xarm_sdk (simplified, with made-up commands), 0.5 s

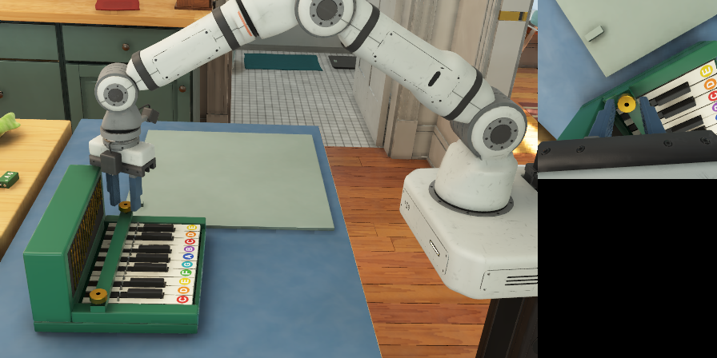R 739 -12 962, 0 1 -100, -86 50 0, 34. Camera 647 1046 1571, -15 -87 -47, -99 14 5
arm.set_servo_cartesian([739.0, -11.6, 961.6, 179.7, 0.2, -120.2])
arm.set_gripper_position(263)

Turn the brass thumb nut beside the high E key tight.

arm.set_servo_cartesian([738.9, -12.8, 961.7, 180.4, 0.4, -56.7])
